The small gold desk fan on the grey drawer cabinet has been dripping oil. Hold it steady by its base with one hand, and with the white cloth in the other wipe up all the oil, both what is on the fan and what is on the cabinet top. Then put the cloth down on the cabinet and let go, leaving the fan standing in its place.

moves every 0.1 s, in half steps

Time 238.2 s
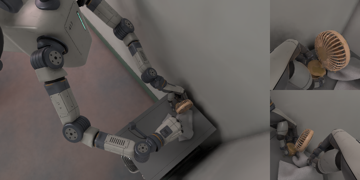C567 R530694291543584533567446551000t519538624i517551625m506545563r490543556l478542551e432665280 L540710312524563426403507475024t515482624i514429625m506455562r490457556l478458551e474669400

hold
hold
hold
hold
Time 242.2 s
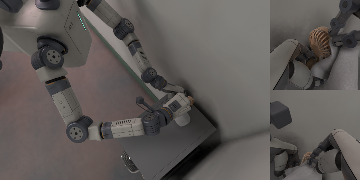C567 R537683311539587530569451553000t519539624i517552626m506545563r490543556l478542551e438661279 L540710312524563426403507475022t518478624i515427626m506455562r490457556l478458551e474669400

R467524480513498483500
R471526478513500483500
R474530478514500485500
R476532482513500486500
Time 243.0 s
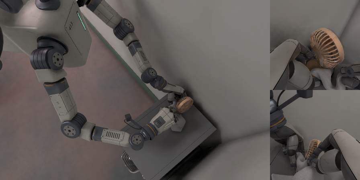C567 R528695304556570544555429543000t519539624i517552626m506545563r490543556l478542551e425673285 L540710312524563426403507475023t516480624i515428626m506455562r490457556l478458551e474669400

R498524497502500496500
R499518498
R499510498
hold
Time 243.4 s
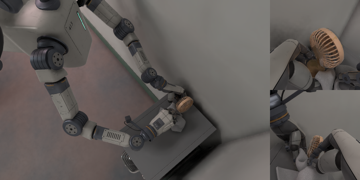C567 R528699303557569544554428542000t519539624i517552626m506545563r490543556l478542551e426675287 L540710312524563426403507475023t516480624i515429626m506455562r490457556l478458551e474669400

hold
hold
hold
hold
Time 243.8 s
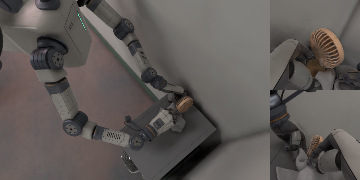C567 R528699303557569544555428543000t519539624i517552626m506545563r490543556l478542551e426675287 L540710312524563426403507475023t516480624i515429626m506455562r490457556l478458551e474669400

hold
hold
hold
hold
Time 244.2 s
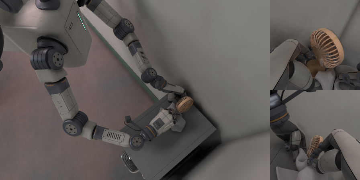C567 R528699303557569544555428543000t519539624i517552626m506545563r490543556l478542551e426675287 L540710312524563426403507475023t516480624i515429626m506455562r490457556l478458551e474669400

hold
hold
hold
hold
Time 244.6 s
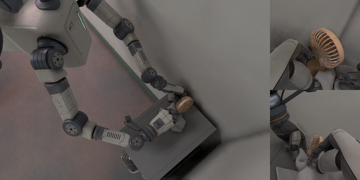C567 R528699303557569544555428543000t519539624i517552626m506545563r490543556l478542551e426675287 L540710312524563426403507475023t516480624i515429626m506455562r490457556l478458551e474669400

hold
Lt501476494
Lt500482496i502520494m500500503r500501502l500501501
Lt499494499i500505498m500501506r500504504l501502505
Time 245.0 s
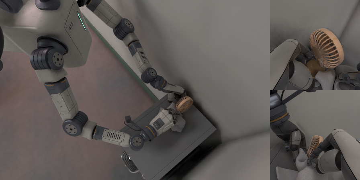C567 R528699303557569544555428543000t519539624i517552626m506545563r490543556l478542551e426675287 L540710312524563426403507475023t516481624i515429626m506455564r490458557l478459551e474669400

Lt499503500i500495499m500503509r500502508l500501506
Lt500503500i501494500m500501509r500501507l501501507
Lt500503500i501494500
Li500497500m500499502r500500502l501501503
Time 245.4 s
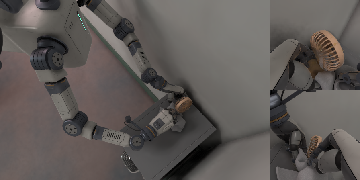C567 R528699303557569544555428543000t519539624i517552626m506545563r490543556l478542551e426675287 L540710312524563426403507475029t515483624i515422625m506457574r490460565l479461559e474669400

Lm500499501r500500501
Li500501500r500500501
hold
hold
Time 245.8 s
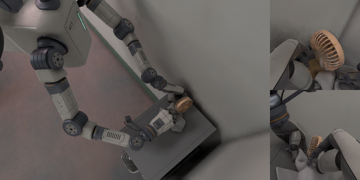C567 R528699303557569544555428543000t519539624i517552626m506545563r490543556l478542551e426675287 L540710312524563426403507475029t515484624i515423625m506456574r490460566l479461560e474669400

hold
hold
hold
hold
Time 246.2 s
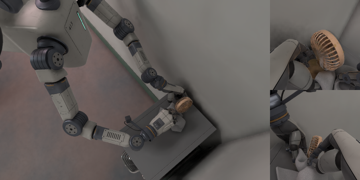C567 R528699303557569544555428543000t519539624i517552626m506545563r490543556l478542551e426675287 L540710312524563426403507475029t515484624i515423625m506456574r490460566l479461560e474669400

hold
hold
R494492494506504506500 Lt500488500i500511500
R488482488511508515500
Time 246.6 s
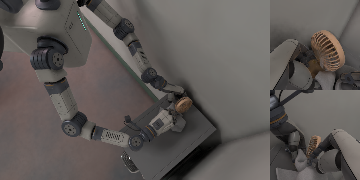C567 R527697303556570545558428539000t519539624i517552626m506545563r490543556l478542551e425675286 L540710312524563426403507475024t515480625i515426626m506456574r490460566l479461560e474669400

R484476481512510521500 Lt500492500i500512500
R482474481515510526500 Lt501488497i501513497m500500499r500500499l500500499
R488470488518514527500 Lt502475493i503525493m500500497r500500497l500500497
R495470496517516525500 Lt503464488i505534487l501500497
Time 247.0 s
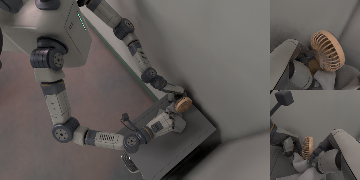C567 R524691300547574549574437525000t519538624i517552626m506545563r490543556l478542551e420669280 L540710312524563426403507475022t515480625i515428626m506456572r490460564l479461558e474669400

R500470504516518523500 Lm500500497r500500497
R504470507517520525500 Lm500500497r500500497l501499497
R506470506515518526500 Lm500500497
R507468508515518526500 Lm500500497r500500497l500500498
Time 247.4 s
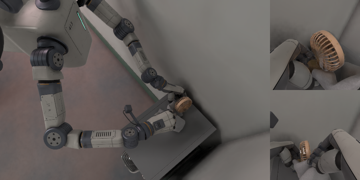C567 R524685301539577551587451507000t518538624i517552626m506545563r490543556l478542551e418659273 L540710312524563426403507475022t515479624i515428626m506456569r490460561l479460555e474669400

R507470508517520525500e507434468 Lm500500497r500499497l500500498
R506472506517520525500
R506470506515518526500 Lm500500497r500499497l500499498
R509472511515518526500
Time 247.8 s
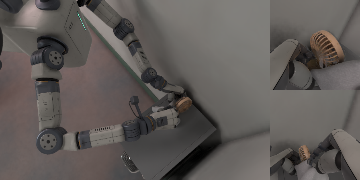C567 R525678303532577555594468490000t518539624i517552626m506545563r490543556l478542551e421646267 L540710312524563426403507475022t515479625i515428626m506456565r490459557l479460552e474669400

R521476520515520526500
R535480528515520526500 Lm500499498r500499499l500499499
R542484533512520525500
R542486533510522524500
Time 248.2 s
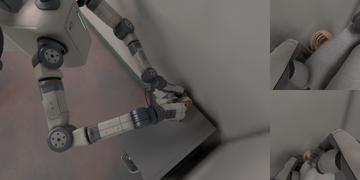C567 R533674309525577559596489473000t518539624i517551626m506545563r490543556l478542551e430646269 L540710312524563426403507475022t515479625i515428626m506455563r490458556l478459551e474669400

R537496532509518520500 Lr499499499
R533508529507514517500
R523524524504508511500
R513528514
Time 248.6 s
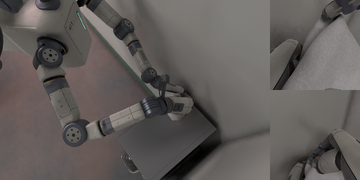C567 R539677315522577560594500465000t518539624i517551625m506545563r490543556l478542551e440649274 L540710312524563426403507475022t515479625i515428626m506455563r490457556l478459551e474669400

R504522507
hold
R500502500
hold
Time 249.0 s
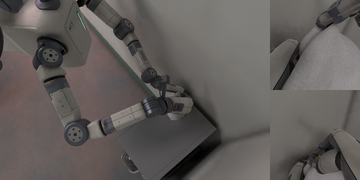C567 R539679316522577560594500465000t518539624i517551625m506545563r490543556l478542551e440651274 L540710312524563426403507475022t515479625i515428626m506455563r490457556l478459551e474669400

hold
hold
hold
hold
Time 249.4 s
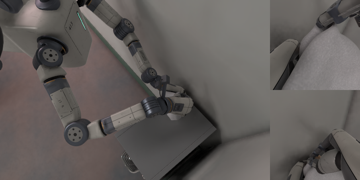C567 R539679316522577560594500465000t518539624i517551625m506545563r490543556l478542551e440651274 L540710312524563426403507475022t515479625i515428626m506455563r490457556l478459551e474669400

hold
hold
hold
hold
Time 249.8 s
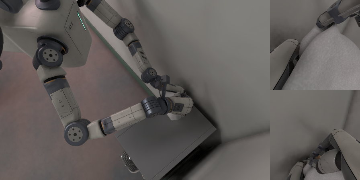C567 R539679316522577560594500465000t518539624i517551625m506545563r490543556l478542551e440651274 L540710312524563426403507475022t515479625i515428626m506455563r490457556l478459551e474669400

hold
hold
hold
hold
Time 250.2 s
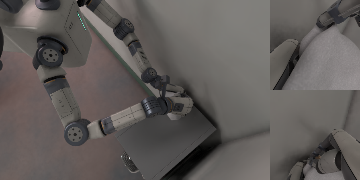C567 R539679316522577560594500465000t518539624i517551625m506545563r490543556l478542551e440651274 L540710312524563426403507475022t515479625i515428626m506455563r490457556l478459551e474669400

hold
hold
R500502500
hold
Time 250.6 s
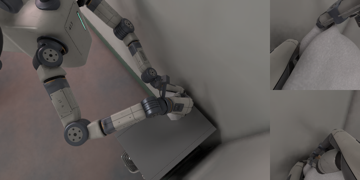C567 R539679316522577560594500465000t518539624i517551625m506545563r490543556l478542551e440651274 L540710312524563426403507475022t515479625i515428626m506455563r490457556l478459551e474669400

R500502500
R500502500
R500502500
R500502500
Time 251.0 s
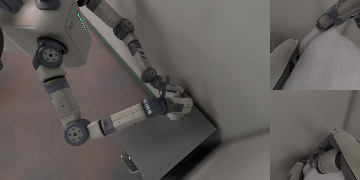C567 R539680316522577560594500465000t518539624i517551625m506545563r490543556l478542551e440651274 L540710312524563426403507475022t515479625i515428626m506455563r490457556l478459551e474669400

R500502500
R502502496
R504504495
R505502493
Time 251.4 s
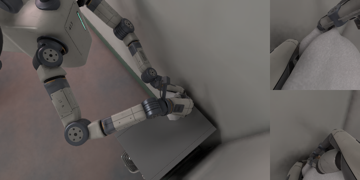C567 R539680315522577560594500465000t518539624i517551625m506545563r490543556l478542551e440651275 L540710312524563426403507475022t515479625i515428626m506455563r490457556l478459551e474669400

R504502491
R506500490
R507502489
R507502489
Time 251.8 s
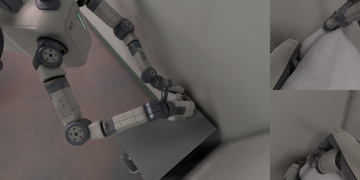C567 R541681312522577560594500465000t518539624i517551625m506545563r490543556l478542551e441651275 L540710312524563426403507475022t515479625i515428626m506455563r490457556l478459551e474669400

R506502490
R506504490
R507504489
R507504489
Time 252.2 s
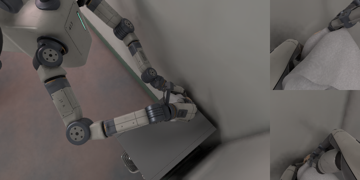C567 R542681310522577560594500465000t518539624i517551625m506545563r490543556l478542551e442651275 L540710312524563426403507475022t515479625i515428626m506455563r490457556l478459551e474669400

R506504490
R506502490
R506502490
R505502493
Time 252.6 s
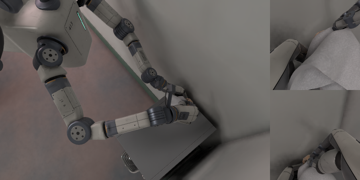C567 R543681308522577560594500465000t518539624i517551625m506545563r490543556l478542551e443651276 L540710312524563426403507475022t515479625i515428626m506455563r490457556l478459551e474669400

hold
hold
hold
hold
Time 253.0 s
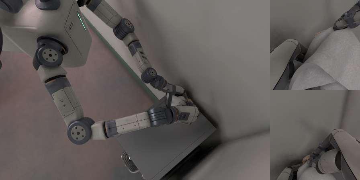C567 R544681308522577560594500465000t518539624i517551625m506545563r490543556l478542551e443651276 L540710312524563426403507475022t515479625i515428626m506455563r490457556l478459551e474669400

hold
hold
hold
hold
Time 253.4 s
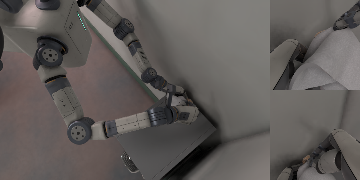C567 R544681308522577560594500465000t518539624i517551625m506545563r490543556l478542551e443651276 L540710312524563426403507475022t515479625i515428626m506455563r490457556l478459551e474669400

R502502508498500501500
R507504517498500504500
R517506520496500509500
R526508517494500513500
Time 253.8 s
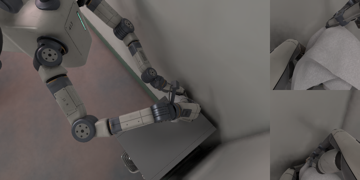C567 R546682311518579558594504465000t518539624i517551625m506545563r490543556l478542551e446651278 L540710312524563426403507475022t515479624i515428626m506455563r490457556l478459551e474669400

R531512517493500511500
R530516515491500512500
R529520513491500512500
R524522514493500511500
